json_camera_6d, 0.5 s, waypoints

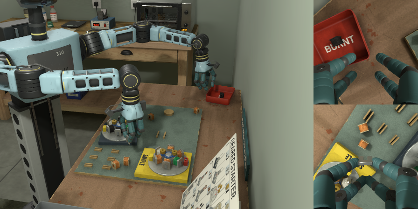R -85 108 1119, 1 89 46, -48 -40 78, 18, tips 19 -17 130, 19 17 130, -19 5 130, -19 -4 131. L 245 -94 1574, 19 89 41, -70 41 -58, 32, tips 19 24 131, 19 -24 131, -19 -24 131, -19 24 131. Base. Camera 733, -1 -89 -46
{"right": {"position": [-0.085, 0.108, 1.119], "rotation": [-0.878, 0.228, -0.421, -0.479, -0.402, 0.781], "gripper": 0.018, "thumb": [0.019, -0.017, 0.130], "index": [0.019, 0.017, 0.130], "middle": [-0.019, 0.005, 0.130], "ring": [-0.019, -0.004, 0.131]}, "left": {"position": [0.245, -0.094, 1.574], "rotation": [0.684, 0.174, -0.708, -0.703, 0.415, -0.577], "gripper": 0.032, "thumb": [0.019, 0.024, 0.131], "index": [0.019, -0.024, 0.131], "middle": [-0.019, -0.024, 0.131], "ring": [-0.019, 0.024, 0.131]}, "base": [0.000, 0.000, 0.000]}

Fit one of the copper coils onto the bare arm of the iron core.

{"right": {"position": [-0.085, 0.108, 1.119], "rotation": [-0.878, 0.229, -0.421, -0.479, -0.401, 0.781], "gripper": 0.003, "thumb": [0.019, 0.011, 0.116], "index": [0.019, -0.027, 0.097], "middle": [-0.019, -0.033, 0.095], "ring": [-0.019, 0.036, 0.093]}, "left": {"position": [0.128, -0.058, 1.506], "rotation": [0.040, 0.384, -0.923, -0.998, 0.068, -0.015], "gripper": 0.033, "thumb": [0.019, 0.025, 0.131], "index": [0.019, -0.024, 0.131], "middle": [-0.019, -0.024, 0.131], "ring": [-0.019, 0.024, 0.131]}, "base": [0.000, 0.000, 0.000]}
